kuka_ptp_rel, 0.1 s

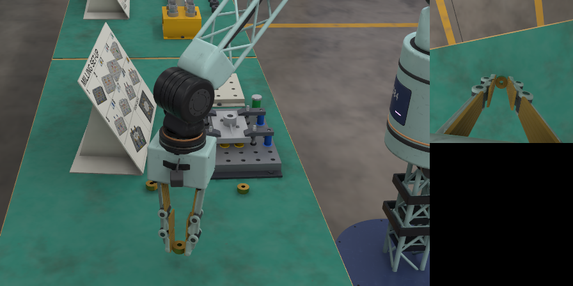R joints -37 65 64 0 50 -34, 836 607 57, 2 1 -100, 94 -33 1, 29. Torso joints 221. Camera 902 1644 904, -11 -86 -50, -99 11 3

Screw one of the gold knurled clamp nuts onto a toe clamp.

PTP_REL {A1 0.47, A2 -1.48, A3 2.93, A4 -0.05, A5 -1.17, A6 -4.75}
GRIP(0.0)
